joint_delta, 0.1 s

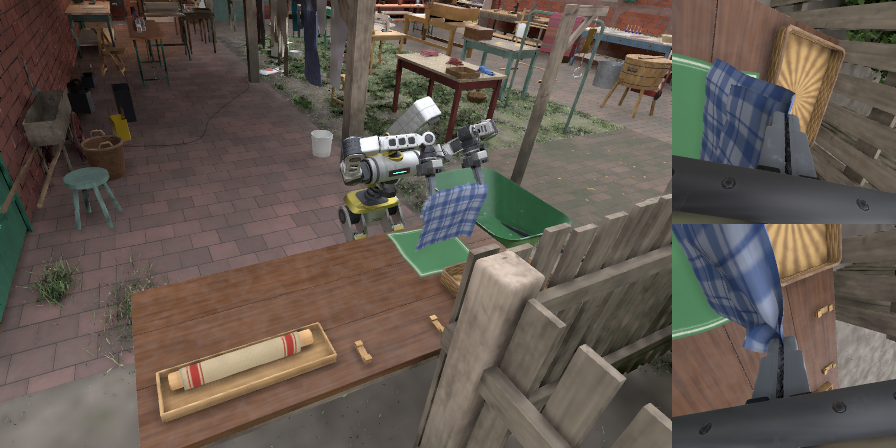R joints 140 25 -99 100 -78 91 -16, 443 -79 320, 55 -10 -83, 83 0 56, 3. L joints 143 40 -103 107 101 -90 -25, 443 169 321, 56 10 -82, 83 0 56, 2. Torso joints 269. Base. Camera 1516 -1061 1079, -74 39 -55, 44 90 5

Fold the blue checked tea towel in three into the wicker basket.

R502501501503501501501498 L502501501503501498502498 B544499497
